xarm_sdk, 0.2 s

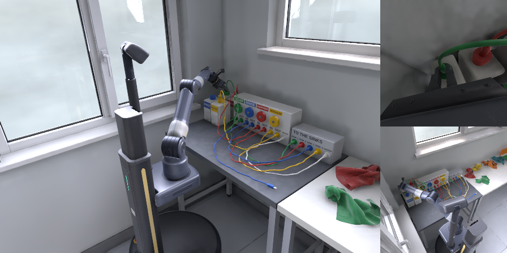R 734 310 203, 73 -7 -68, -11 -99 -1, 14. Base. Camera -585 -1111 812, 51 75 -42, 81 -59 -6
arm.set_servo_cartesian([734.5, 310.3, 203.3, -179.1, -46.9, -7.1])
arm.set_gripper_position(108)
base.move(0.0, 0.0, 0.0)

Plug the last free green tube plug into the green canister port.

arm.set_servo_cartesian([734.0, 309.5, 205.2, -179.2, -47.3, -7.0])
arm.set_gripper_position(216)
base.move(-0.2, -0.1, 0.0)
